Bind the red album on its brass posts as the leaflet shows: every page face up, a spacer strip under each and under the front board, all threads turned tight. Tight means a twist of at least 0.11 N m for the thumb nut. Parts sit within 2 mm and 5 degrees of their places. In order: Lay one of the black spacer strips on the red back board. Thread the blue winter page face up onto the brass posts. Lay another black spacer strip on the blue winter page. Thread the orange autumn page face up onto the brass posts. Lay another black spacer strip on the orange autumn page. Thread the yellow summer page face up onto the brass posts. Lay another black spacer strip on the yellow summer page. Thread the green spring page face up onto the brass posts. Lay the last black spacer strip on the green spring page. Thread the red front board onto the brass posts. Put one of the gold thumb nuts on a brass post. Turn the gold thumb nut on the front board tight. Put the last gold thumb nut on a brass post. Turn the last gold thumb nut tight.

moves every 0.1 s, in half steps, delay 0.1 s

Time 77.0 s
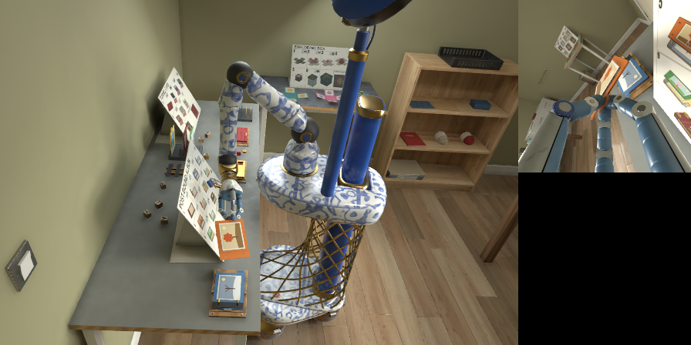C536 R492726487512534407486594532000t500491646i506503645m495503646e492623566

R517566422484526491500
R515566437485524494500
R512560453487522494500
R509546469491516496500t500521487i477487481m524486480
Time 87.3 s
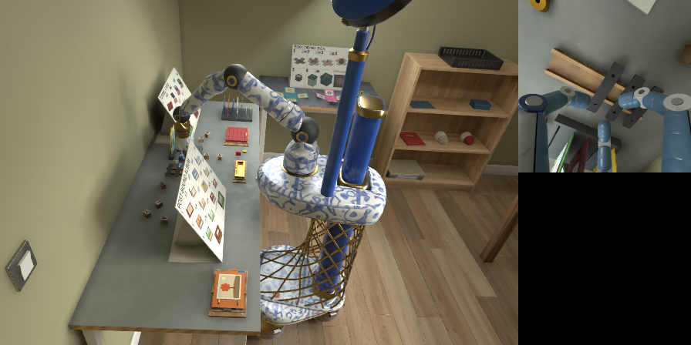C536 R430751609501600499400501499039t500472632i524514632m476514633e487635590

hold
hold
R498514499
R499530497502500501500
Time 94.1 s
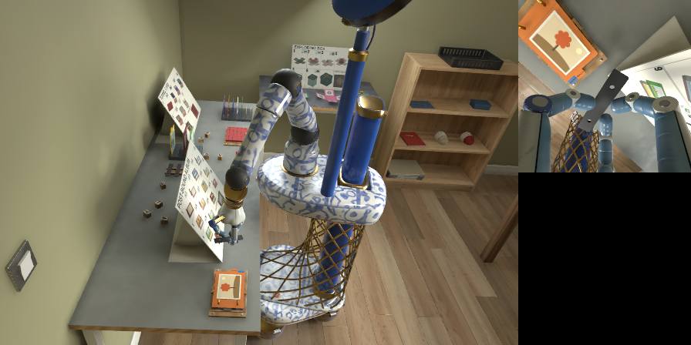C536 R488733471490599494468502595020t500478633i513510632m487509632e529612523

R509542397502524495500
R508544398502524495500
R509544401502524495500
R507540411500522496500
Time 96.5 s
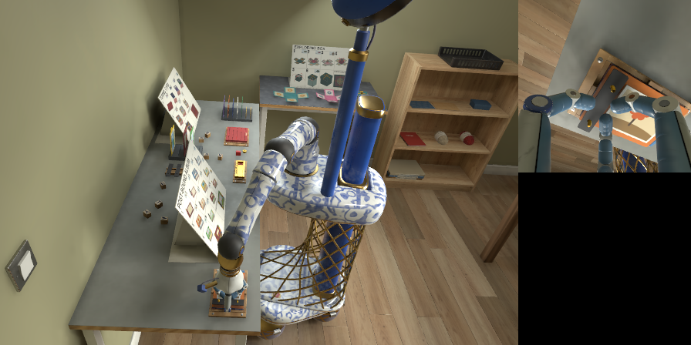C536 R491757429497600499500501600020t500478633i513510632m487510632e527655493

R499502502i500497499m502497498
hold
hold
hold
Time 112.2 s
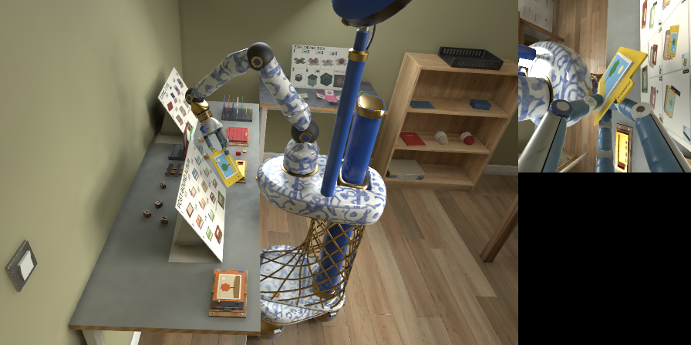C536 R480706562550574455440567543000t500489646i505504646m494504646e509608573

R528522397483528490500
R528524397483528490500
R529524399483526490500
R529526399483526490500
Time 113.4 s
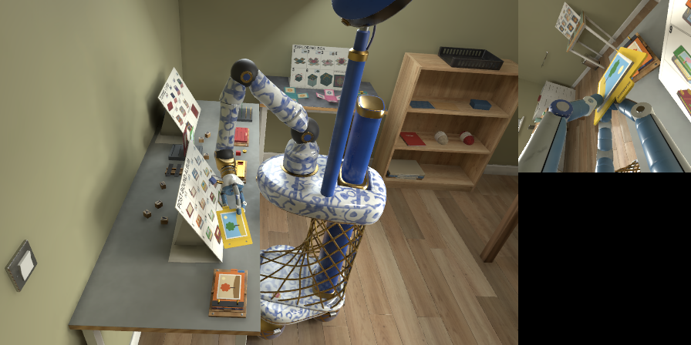C536 R496724497527541413481591537000t500489646i505504646m494504646e494621561

R515556408483526490500
R511558411482526492500
R506558422485524494500
R504552436487520494500
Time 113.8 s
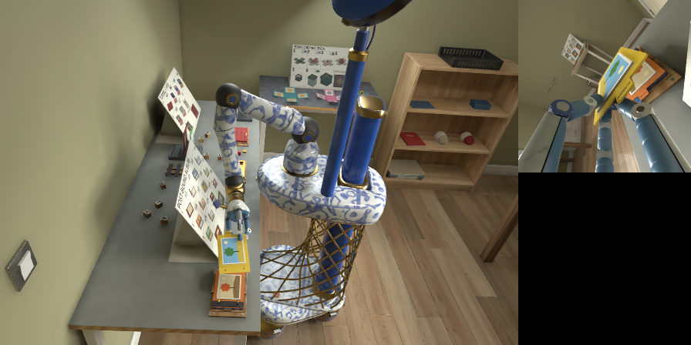C536 R500737474512526404495597525000t500489646i505504646m494504646e482642553

R502538455491516496500
R500526471495512498500
R499514487
R500506496498502499500
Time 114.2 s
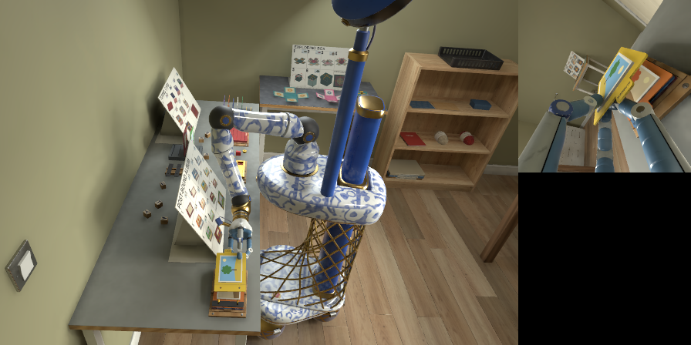C536 R500745463503519402500598519000t500489646i505504646m494504646e478658546

R500500500
hold
hold
hold
R500504489499500502500e504506486
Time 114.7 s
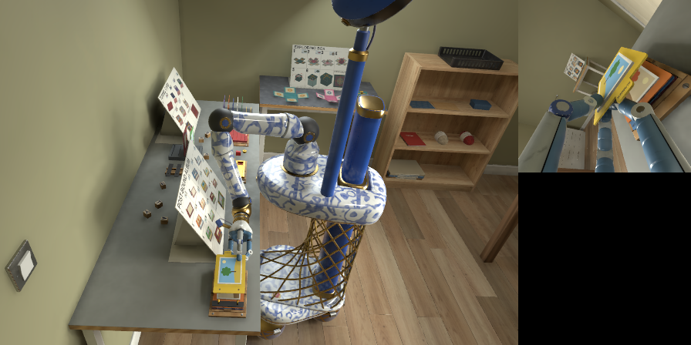C536 R500746462501517402501598517000t500489646i505504646m494504646e478660546

R501510478498502504500e503512477
R501512474
R502514477499502502500
R500514485
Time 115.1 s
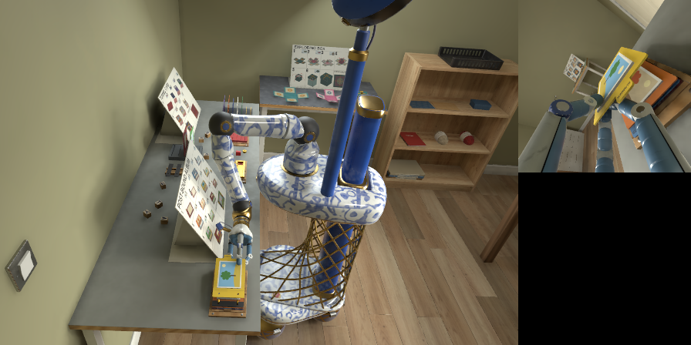C536 R500747458500517401500599517000t500489646i505504646m494504646e478662543

R501514494
R501512498
R500512500
R500514500502500501500
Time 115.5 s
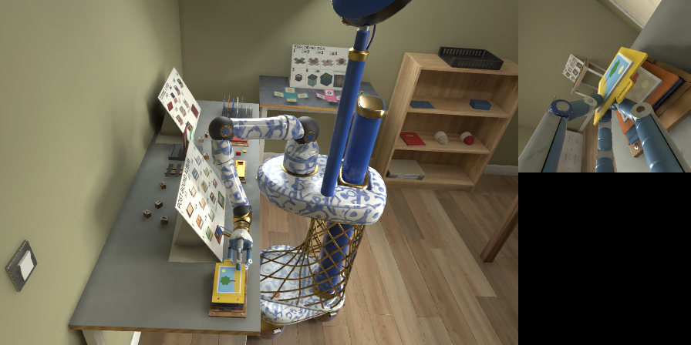C536 R500751456500516401499599516000t500489646i505504646m494504646e478666541

R500516500504500502500
R500516500504500500500
R500512500504500500500
R500506500
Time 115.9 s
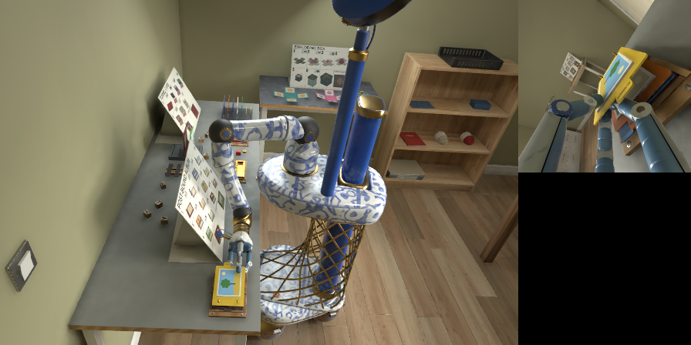C536 R500754456500518402499598518000t500489646i505504646m494504646e478668540

R500502500502500501500
hold
hold
R502500501506500501500
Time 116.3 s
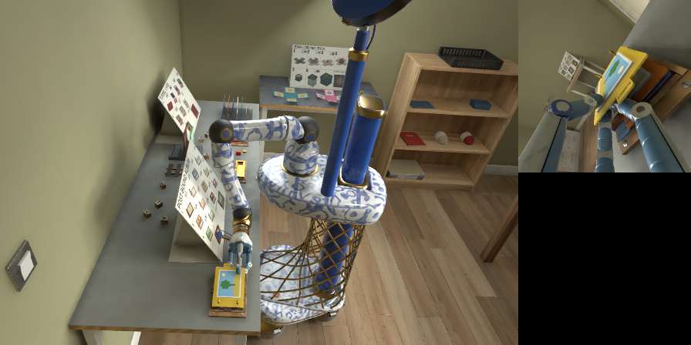C536 R500755456500520402499598520000t500489646i505504646m494504646e478667540

R501500503511500500500
R499500502511500500500
R500502500509500500500t500516491i482488486m518489486
R500500500507500499500t500506497i493496496m507496496
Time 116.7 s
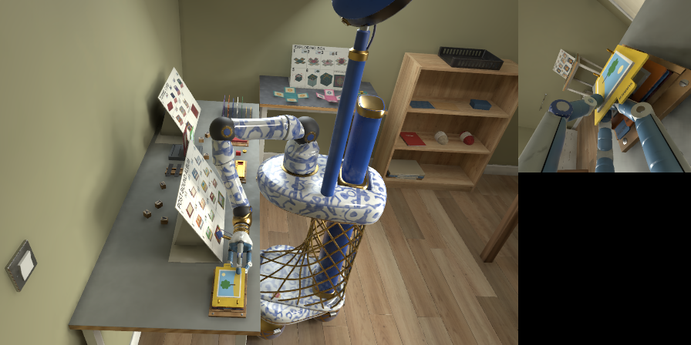C536 R500755457500526403498597526000t500489646i505504646m494504646e479664539

Rt500499500i501500500m499500500
Rt500499500i501500500m499500500
Rt500498500i501500500m499500500
Rt500498499i502500499m498500499
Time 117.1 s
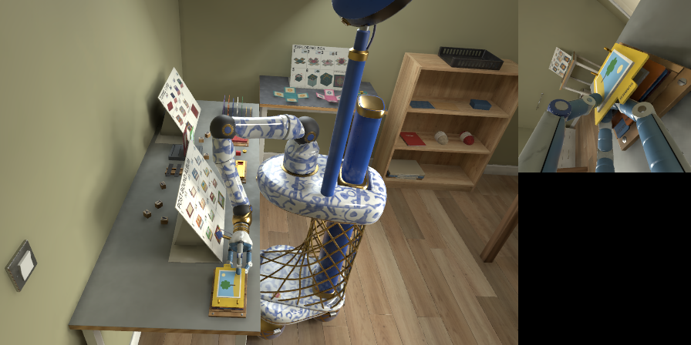C536 R500756457500529404499596529005t500487647i507506647m493506647e480662539

Rt500495499i506502499m494503499
Rt500495500i507503500m494503500
Rt500497501m494503501
Rt500501501i505502501
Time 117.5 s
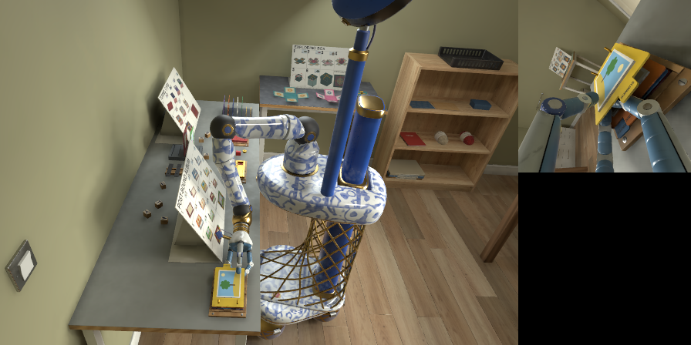C536 R500756457500529404499596529015t500482646i512507646m488508646e480662539

Ri504502501
R500500509
R500500515502500501500i503503501
R500500520
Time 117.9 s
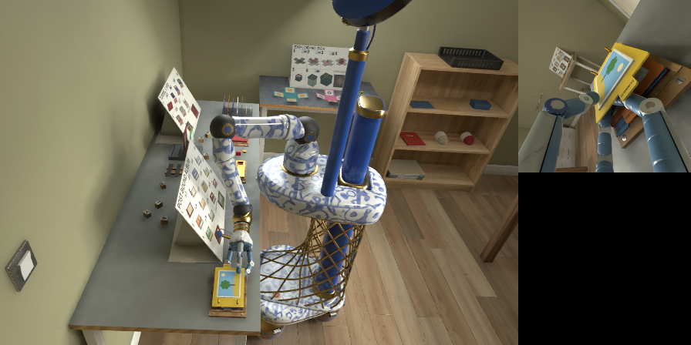C536 R500756458500529404499596529017t500483647i515507646m485509646e480662539

R499500522502500501500
R499498522503500499500
R499498522503500499500
R500490524504500500500i499501500
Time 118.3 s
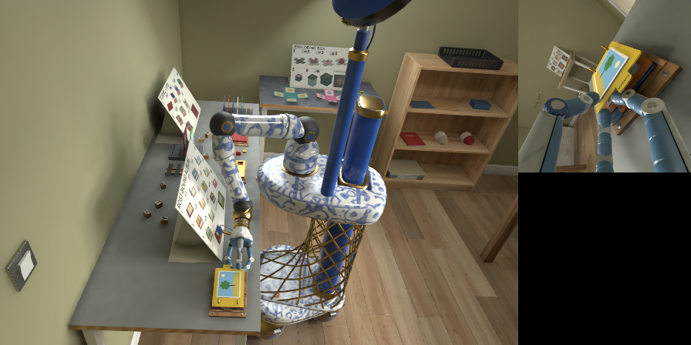C536 R500755462500531405499595531019t500483647i516509647m485509646e479660541

R499478526508500501500i498499500
R499454526513500499500
R500434524518500499500
R501426522522498501500
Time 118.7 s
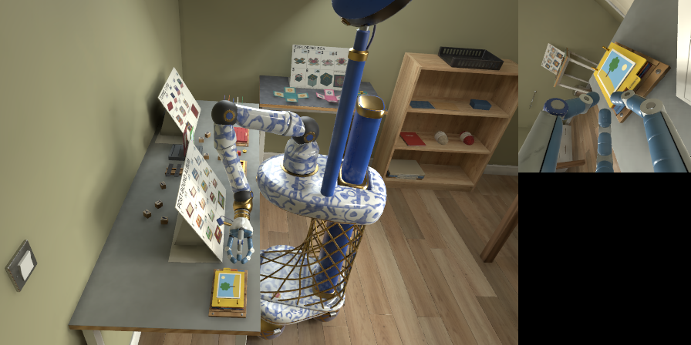C536 R500748468499538408499592538018t500483647i515509647m485509646e481651544

R500430520520498500500
R500446515515500500500
R500464509509500500500
R501482503504498500500
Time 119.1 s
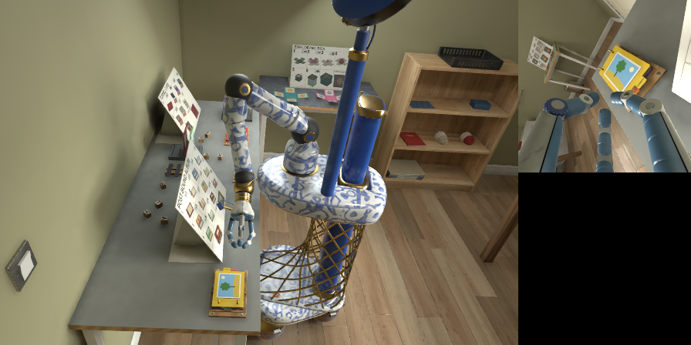C536 R500736473499550413499587550018t500483647i515509647m485509646e492628548

hold
hold
Rt500499500
Rt500490503i508504503m492504503
Rt500469506i526515506m474515506
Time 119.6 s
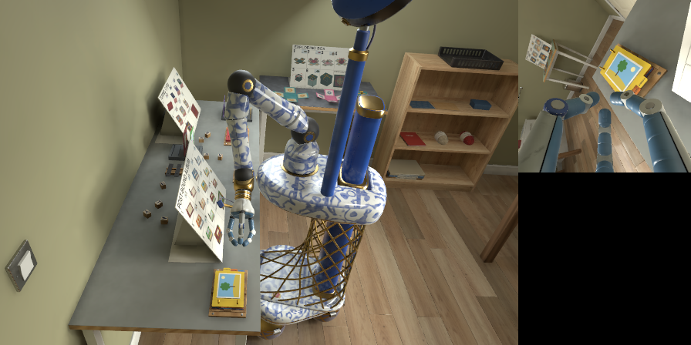C536 R500734473500551414498586551018t500483647i515509647m485509646e494625549

Rt500453503i544525503m457525503
Rt500450497i547527497m454527497
Ri533519494m467519494
Rt500481495
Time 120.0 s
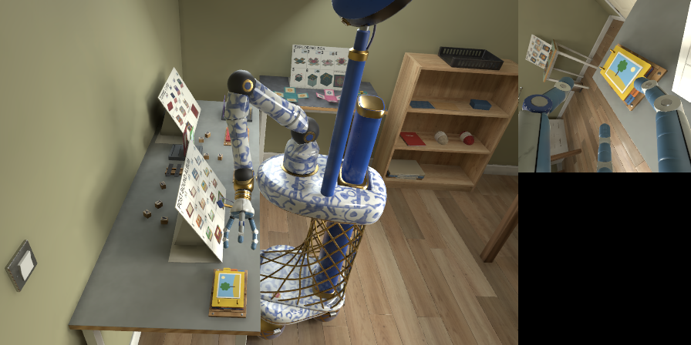C536 R500734473500551414498586551110t500436651i554531652m446531652e494625549

Rt500491497
hold
hold
R499488513501498503500t500507500i498499499m502499499
